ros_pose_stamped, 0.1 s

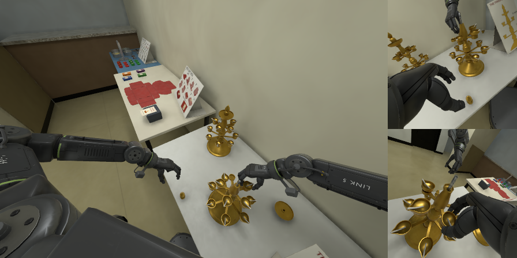R 388 -113 963, -21 5 -98, 18 98 1, 30, tips 13 15 105, 20 58 105, 5 58 105, -9 36 47, -18 35 43. L 323 199 933, -26 -22 -94, -64 77 0, 50, tips 13 -8 105, 20 -70 105, 5 -71 105, -8 -34 55, -18 -33 50. Base. Camera 130 26 1491, 66 22 -72, 32 -95 0
right_pose: {position: {x: 0.3880, y: -0.1131, z: 0.9631}, orientation: {x: -0.088, y: -0.990, z: -0.016, w: 0.106}}
right_gripper: {position: 0.0304}
right_thumb: {thumb_x: 0.0129, thumb_y: 0.0150, thumb_z: 0.1045}
right_index: {index_x: 0.0203, index_y: 0.0582, index_z: 0.1051}
right_middle: {middle_x: 0.0055, middle_y: 0.0579, middle_z: 0.1048}
right_ring: {ring_x: -0.0089, ring_y: 0.0363, ring_z: 0.0469}
right_little: {little_x: -0.0184, little_y: 0.0349, little_z: 0.0429}
left_pose: {position: {x: 0.3233, y: 0.1986, z: 0.9329}, orientation: {x: 0.337, y: -0.925, z: 0.060, w: 0.163}}
left_gripper: {position: 0.0500}
left_thumb: {thumb_x: 0.0130, thumb_y: -0.0080, thumb_z: 0.1047}
left_index: {index_x: 0.0202, index_y: -0.0702, index_z: 0.1053}
left_middle: {middle_x: 0.0054, middle_y: -0.0709, middle_z: 0.1055}
left_ring: {ring_x: -0.0080, ring_y: -0.0342, ring_z: 0.0553}
left_little: {little_x: -0.0176, little_y: -0.0329, little_z: 0.0499}
base: {forward: 0.0000, left: 0.0000, turn_left: 0.000}

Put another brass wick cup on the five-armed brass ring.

right_pose: {position: {x: 0.3881, y: -0.1130, z: 0.9626}, orientation: {x: -0.088, y: -0.990, z: -0.016, w: 0.106}}
right_gripper: {position: 0.0317}
right_thumb: {thumb_x: 0.0129, thumb_y: 0.0139, thumb_z: 0.1045}
right_index: {index_x: 0.0203, index_y: 0.0592, index_z: 0.1051}
right_middle: {middle_x: 0.0055, middle_y: 0.0589, middle_z: 0.1048}
right_ring: {ring_x: -0.0091, ring_y: 0.0365, ring_z: 0.0465}
right_little: {little_x: -0.0178, little_y: 0.0341, little_z: 0.0437}
left_pose: {position: {x: 0.3233, y: 0.1985, z: 0.9330}, orientation: {x: 0.337, y: -0.925, z: 0.061, w: 0.163}}
left_gripper: {position: 0.0501}
left_thumb: {thumb_x: 0.0131, thumb_y: -0.0081, thumb_z: 0.1047}
left_index: {index_x: 0.0203, index_y: -0.0704, index_z: 0.1053}
left_middle: {middle_x: 0.0054, middle_y: -0.0711, middle_z: 0.1055}
left_little: {little_x: -0.0175, little_y: -0.0331, little_z: 0.0499}
base: {forward: 0.0001, left: 0.0000, turn_left: 0.000}
